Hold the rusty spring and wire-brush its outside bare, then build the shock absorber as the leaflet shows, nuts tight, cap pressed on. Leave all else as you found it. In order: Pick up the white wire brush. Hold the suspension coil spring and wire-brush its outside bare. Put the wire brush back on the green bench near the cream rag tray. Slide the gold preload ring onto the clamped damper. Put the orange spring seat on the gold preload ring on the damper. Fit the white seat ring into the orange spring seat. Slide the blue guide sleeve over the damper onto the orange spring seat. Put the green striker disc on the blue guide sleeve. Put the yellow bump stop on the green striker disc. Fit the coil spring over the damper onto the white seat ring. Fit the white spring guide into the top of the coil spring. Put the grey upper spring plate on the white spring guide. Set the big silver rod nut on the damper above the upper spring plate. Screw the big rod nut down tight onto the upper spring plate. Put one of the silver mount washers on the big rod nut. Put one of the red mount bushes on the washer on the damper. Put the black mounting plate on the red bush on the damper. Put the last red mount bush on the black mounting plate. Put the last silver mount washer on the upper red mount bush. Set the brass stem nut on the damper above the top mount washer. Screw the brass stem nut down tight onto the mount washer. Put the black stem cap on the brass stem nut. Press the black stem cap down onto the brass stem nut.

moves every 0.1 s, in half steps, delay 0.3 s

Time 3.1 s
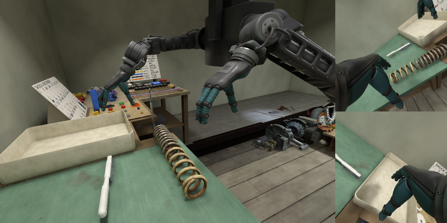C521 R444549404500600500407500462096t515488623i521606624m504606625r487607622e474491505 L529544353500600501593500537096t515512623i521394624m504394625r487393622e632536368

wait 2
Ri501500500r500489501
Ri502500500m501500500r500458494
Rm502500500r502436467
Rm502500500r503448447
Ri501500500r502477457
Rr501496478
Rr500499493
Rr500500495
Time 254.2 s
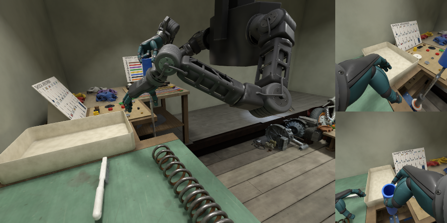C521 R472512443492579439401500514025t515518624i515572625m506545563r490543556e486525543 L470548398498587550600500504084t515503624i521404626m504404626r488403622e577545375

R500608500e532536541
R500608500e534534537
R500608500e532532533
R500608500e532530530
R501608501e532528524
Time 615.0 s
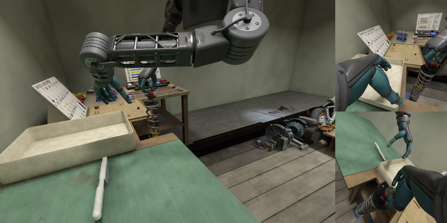C521 R472547441499600501456500410013t517527606i518567608m506544574r490540566e477500555 L449540394530587540579500439091t515506624i521401625m504400625r487401621e541496356

R500498500500400497500
R501498499500400497500
R501500499500398497500
R503500497501392499500
R503498500501388499500
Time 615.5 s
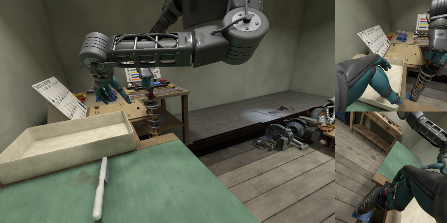C521 R472547441499600500540501408013t517527606i518567608m506544574r490540566e459488551 L449540394530587540579500439091t515506624i521401625m504400625r487401621e541496356

R503498500501386499500
R501500501501386499500
R501500501503386500500
R501498501503388500500
R500498503503406500500
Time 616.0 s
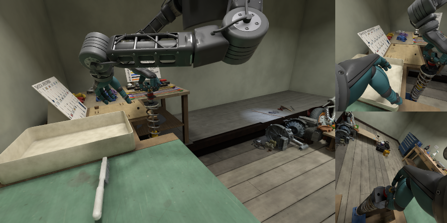C521 R473546441500600499600500496013t517527606i518567608m506544574r490540566e449483524 L449540394530587540579500439091t515506624i521401625m504400625r487401621e541496356

R499500501504428501500t500504500i500495500
R499500501501458501500t500505500
Rt501504500i501495500
Rt501502500i501495500
Ri501495500
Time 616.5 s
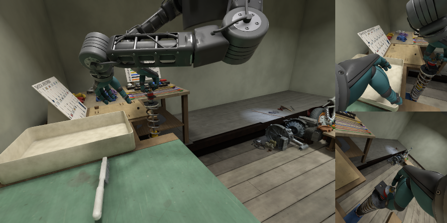C521 R473547442500600500570500572010t517529607i518565608m506544574r490540566e448479506 L449540394530587540579500439091t515506624i521401625m504400625r487401621e541496356

Rt500502500i500495500
Rt500503500i500495500
Rt500501500i500499500
Rt500502498i501497498r500500499
Rt500506496i501493495m500500497r500500497
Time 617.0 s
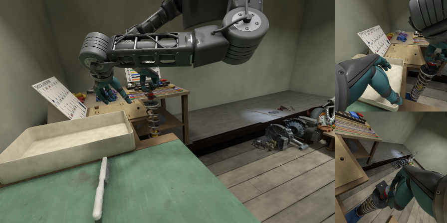C521 R473546442500600500568500573003t518533607i518558608m506544574r490540566e448479506 L449540394530587540579500439091t515506624i521401625m504400625r487401621e541496356

R500500500501502501500t501509495i502491494
R500500500500524500500t501508496m500500497r500500497
R501500499500550500500t501509496i502491495m500500497r500500497e497506534
R501500499500578500500i501491496m500500497
R500500497500600500500m500500497r500500497
R500500497499610501500m500500497r500501497
R501500496499612501500e514514601
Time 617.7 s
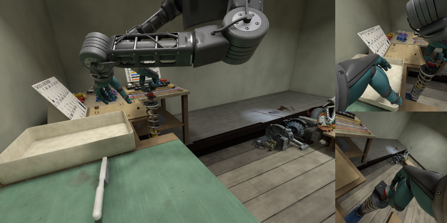C521 R473547442500600500584500554001t518534606i519557607m506544570r490540561e448481513 L449540394530587540579500439091t515506624i521401625m504400625r487401621e541497356

R500500497499614499500m500500497r500501497
R500500497499612499500
R500500497499606501500
R499500496499602501500m500501498r500501499
R500502497497598500500
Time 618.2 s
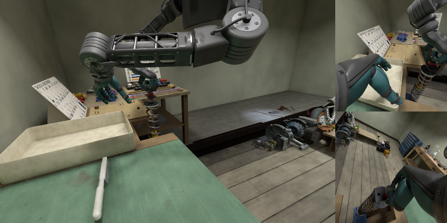C521 R473546441499600500593501464001t518534606i519556608m507544566r490542558e451485534 L449540394530587540579500439091t515506624i521401625m504400625r487401621e541496356

R501502496497594500500
R501500496500594500500
R501500496500598500500
R500500494500602503500
R499500496500608503500
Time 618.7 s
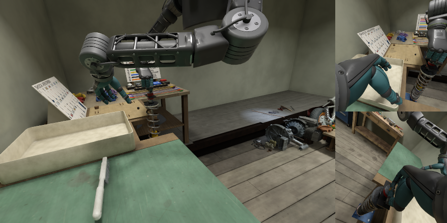C521 R472546442500600500517500401001t518534606i519556608m507545563r490543556e464490555 L449540395530587540579500439091t515506624i521401625m504400625r487401621e541496356

R499500496500612503500
R499500496500614503500
R500500497501616501500e597566413
R500500497501616501500
R500498497503610503500
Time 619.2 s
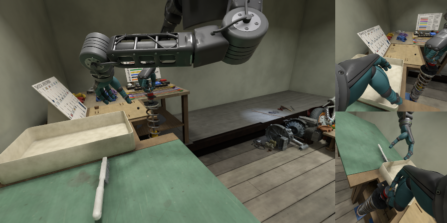C521 R472546442501600500435500424001t517534606i519556608m507545563r490543556e484505552 L449540395530587540579500439091t515506624i521401625m504400625r487401621e541496356

R500498497504592501500e562524403
R500498497503570500500
R500498497503540500500
hold
hold
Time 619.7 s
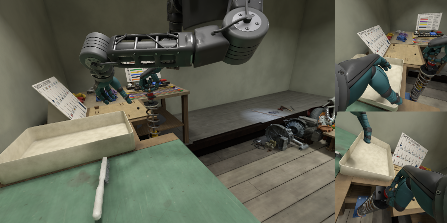C521 R472547443500600499402501519001t516534606i519556608m507545563r490543556e508518526 L450540394531587540579500439091t515506624i521401625m504400625r487401621e541497356

Rt502507496i501493496
Rt501502499i501498499
Rt500499500i500501500
Rt500497500i500503500
Rt500495500i499505500
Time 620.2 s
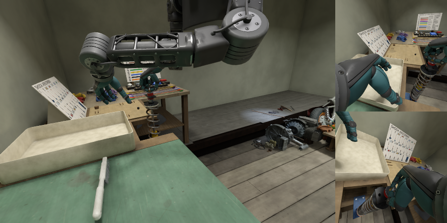C521 R472546443500600499405500531002t517534606i518557608m507545563r490543556e510518524 L450540394530587540579500439091t515506624i521401625m504400625r487401621e541497356

Rt500491500i498510499m500499505r500498504
Ri499508499m500498507r500499505
Rt501498500i500504500m500499509r500500506
Rt501502500r500499506
Rm500501504r500499505
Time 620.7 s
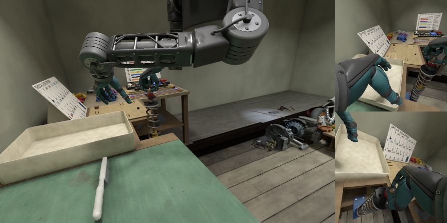C521 R472546442500600500405500530015t516525607i517566608m507544567r490541559e509518523 L449540394530587540579500439091t515506624i521401625m504400625r487401621e541497356

R500500500500496500500
R500500500500474500500
R499500499500448500500
R497500500500420500500e441484580
R499500499500398500500m500500501
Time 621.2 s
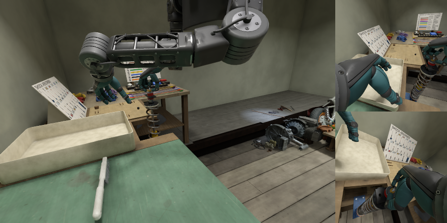C521 R472546442500600500403500523013t517527607i518567608m507544574r490540566e508518525 L450540394530587540579500439091t515506624i521401625m504400625r487401621e541497356

R499502499500388500500
R501502499500386500500e406442589
R501500499499388499500
R499500499500388497500
R501500499500388497500
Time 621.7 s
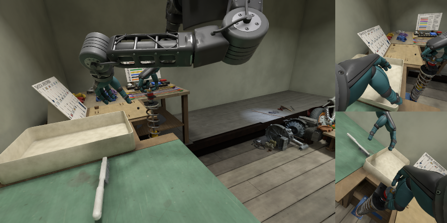C521 R472547441499600501423500436013t517527607i518567608m507544574r490541566e488509548 L450540394530587540579500439091t515506624i521401625m504400625r487401621e541497356

R501498499500392497500
R499498499500398497500
R500500497500404497500
R501500499500404497500
R501500499500402497500
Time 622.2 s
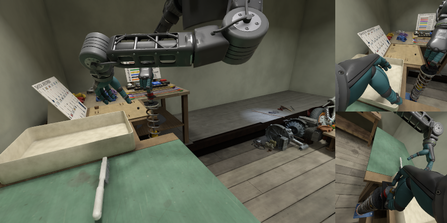C521 R472546441499600501513501401013t517527607i518567608m507544574r490541566e463490554 L449540394530587540579500439091t515506624i521401625m504400625r487401621e541496356

R501498499500400497500
R503498500500394497500
R504500501501388499500
R503500500501386499500
R501500501501386499500
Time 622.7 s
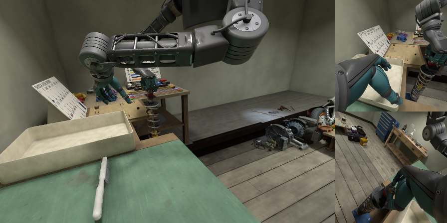C521 R473546441499600500587500451013t517527607i518567608m507544574r490541566e451484538 L449540394530587540579500439091t515506624i521401625m504400625r487401621e541496356

R500500503501388501500
R500500503501394501500e492476409
R500500503503412500500
R499500501503436500500t500505500i500494500
R499500501501468501500
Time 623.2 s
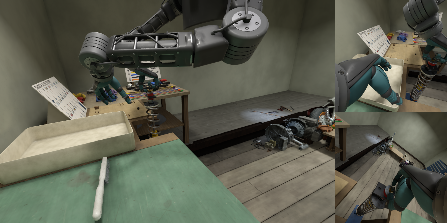C521 R473547442500600499591501542013t517527607i518567608m507544574r490541566e448481517 L449540394530587540579500439091t515506624i521401625m504400625r487401621e541496356

Ri500494500
Rt500502500i501494500
R503500500500500500500i501494500
Rt500502500i501494500
R500500500t500500499i500498499
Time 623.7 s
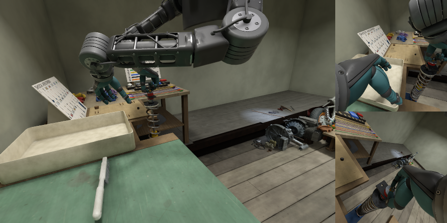C521 R473546442500600500568500573005t517532607i518560608m507544574r490541566e447478506 L449540394530587540579500439091t515506624i521401625m504400625r487401621e541496356

Rt501503498i501496497m500500499r500500499
Rt501507496i501493495m500500497r500500497
Rt501509496i502491495
R500500500500508500500t501507496m500500497r500500497
R500500500500530500500t501509496i502490495m500500497r500500497
R500500497500558500500m500500497
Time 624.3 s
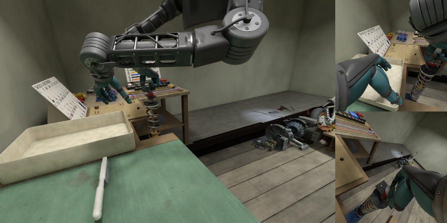C521 R473547442500600500568500573001t518534606i519557608m507544572r490541563e447478506 L449540394530587540579500439091t515506624i521401625m504400625r487401621e541496356

R500500497500586500500m500500497r500500497
R500500497500604500500t501508496m500500497r500501497e503516586
R500500497499612501500
R500502497499612501500m500500497r500501498
R500502497499612499500
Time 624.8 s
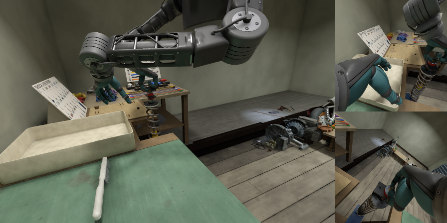C521 R473546442500600500598500521001t518534606i519556608m507544568r490541559e448482519 L449540394530587540579500439091t515506624i521401625m504400625r487401621e541496356

R500502497499610499500m500500497r500501498
R500502497497606500500e526504584
R500502497499600501500
R500500497500596500500
R500500497499594499500
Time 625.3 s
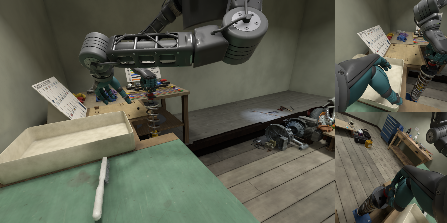C521 R472547441499600500568501426001t518534606i519556608m507544564r490542556e454484545 L449540394530587540579500439091t515506624i521401625m504400625r487401621e541496356

R500502497499596501500
R501502496500600503500
R501502496499604501500
R499500496499610501500
R499500496501612501500
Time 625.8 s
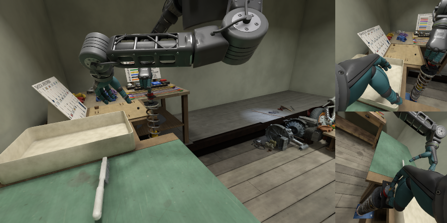C521 R472547442500600500493500400001t518534606i519556608m507544563r490543556e463490555 L449540394530587540579500439091t515506624i521401625m504400625r487401621e541497356

R499500496501614501500
R500500497500616503500
R500500497503616503500
R500500497504606501500e576536395
R500498497501586501500
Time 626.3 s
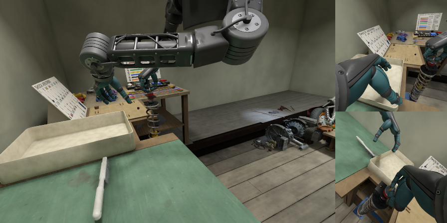C521 R472547442501600498407500464001t517534606i519556608m507544563r490543556e494512543 L450540395531587540579500439091t515506624i521401625m504400625r487401621e541497356

R500498497501560501500
R500498497503530500500
R500500497503510500500
hold
hold
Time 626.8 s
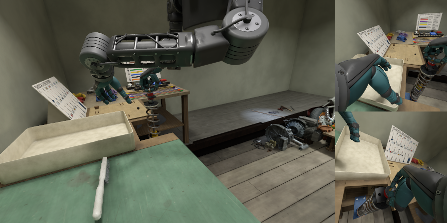C521 R472547443500600499405500530001t516534606i519556608m507544563r490543556e508518525 L450540394530587540579500439091t515506624i521401625m504400625r487401621e541497356

Rt502505497i501494497
Rt500501500i500499500
Rt500498500i500502500
Rt500496500i500503500
Rt500493500i499510499m500500502r500499502
Rt501491501i499510499m500499506r500499505
Rt501495500i499507499m500499507r500498506
Rt501500500i499502500m500500506r500498506
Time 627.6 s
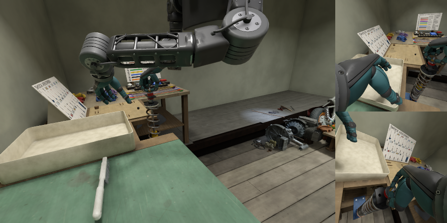C521 R472547443499600499405500531005t516531607i519559609m507544563r490543556e508518524 L449540394530587540579500439091t515506624i521401625m504400625r487401621e541497356

R500498500m500500505r500499505
Ri499499500r500500504
R500500500500490500500
R501500499500466500500m500500501
R499500499501438499500e454490559
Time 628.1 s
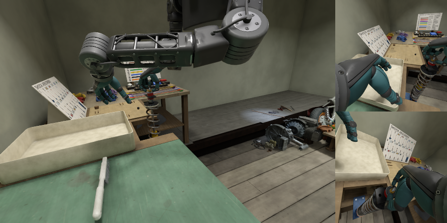C521 R472546442500600500405500531014t517526607i518567608m507543572r490540563e508518524 L449540394530587540579500439091t515506624i521401625m504400625r487401621e541497356

R497502500501412499500
R497502497500394500500t500501500e420464598
R500500497500388500500
R500500497499388499500
R501500496500386497500e403428567
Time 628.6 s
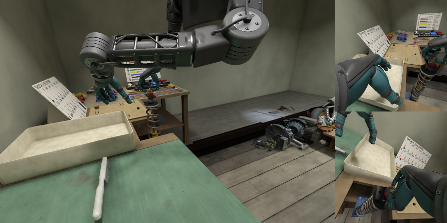C521 R471547442500600500401500488013t517527607i517567608m507543574r490540566e499515535 L449540394530587540579500439091t515506624i521401625m504400625r487401621e541497356

R501500499500388497500
R500500497499392499500
R501500499497396497500
R499498499500402497500
R499498499500406497500
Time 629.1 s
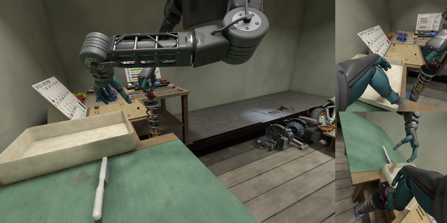C521 R472547441499600501471501404012t517527607i517567608m507543574r490540566e470495555 L449540394530587540579500439091t515506624i521401625m504400625r487401621e541496356

R503498497500404497500
R503500497500402497500
R501500499500398497500
R503500500501392499500
R503498500501388499500
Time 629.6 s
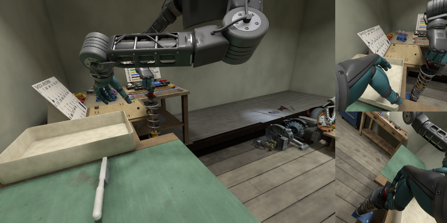C521 R473547441499600500558501418012t517528607i517567608m507543574r490540566e453483545 L449540394530587540579500439091t515506624i521401625m504400625r487401621e541496356

R503498500501386499500
R501500501501386499500
R503500503501386501500
R501500501501396501500e494478411
R499500501503416500500
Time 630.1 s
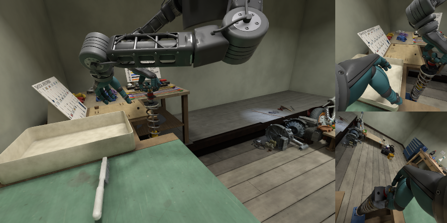C521 R473547441500600499600500496012t517528607i517567608m507543574r490540566e448481526 L449540394530587540579500439091t515506624i521401625m504400625r487401621e541496356

R499498501503444500500t501505500i501495500
R500500500501474501500
R500500500i500495500
Rt500502499i501495500
R500500500500500500500i501495500
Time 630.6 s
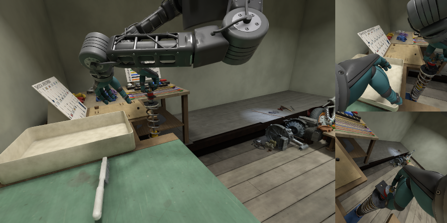C521 R473547442500600500568500573009t518530607i518564608m507543574r490540566e447477505 L449540394530587540579500439091t515506624i521401625m504400625r487401621e541497356

Ri501495500
Rt500498500i500499500
Rt500502499i500497498
Rt501506497i501494496m500500497r500500497
Rt501509496i502491495
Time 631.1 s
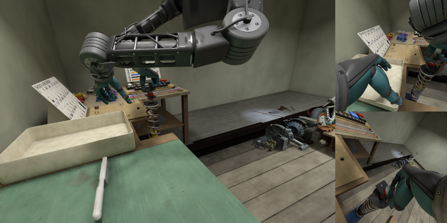C521 R473547442500600500568500574004t518532606i519558608m507543574r490540566e447477505 L449540394530587540579500439091t515506624i521401625m504400625r487401621e541497356

R500500500500512500500m500500497r500500497
R500500500500536500500t500508497i501490495m500500497r500500497
R500500500500564500500t500509497m500500497
R500500497500590500500m500500497r500500497
R501500496500606500500m500500497r500501497e503514589
R501500496499612501500
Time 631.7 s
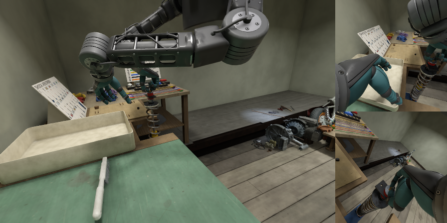C521 R473547442500600500580500560001t518534606i519557608m507543569r490540562e447479511 L449540394530587540579500439091t515506624i521401625m504400625r487401621e541497356

R500500497499614501500m500500497r500501497
R500500497499614499500
R499500496499608499500
R499500496497600500500m500501498r500501499
R500500497499596501500
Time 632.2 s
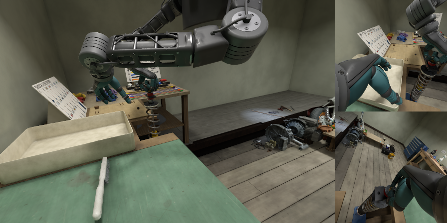C521 R473547441499600501593501464001t517534606i518556608m507543565r490542557e450483536 L449540394530587540579500439091t515506624i521401625m504400625r487401621e541496356

R500500497499594501500
R500500494499590501500
R501500496499592501500
R501500496500598500500
R500500494499604501500
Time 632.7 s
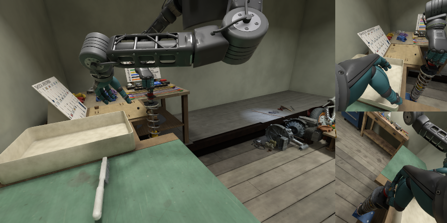C521 R472547442500600500528500404001t517534606i519556608m507544563r490543556e460487553 L449540394530587540579500439091t515506624i521401625m504400625r487401621e541496356

R499500496500610503500
R499498496500612503500t503509495m500501500r500501500e591578450
R499498496500614503500
R500498497500616503500e590566412
R500498497501616501500
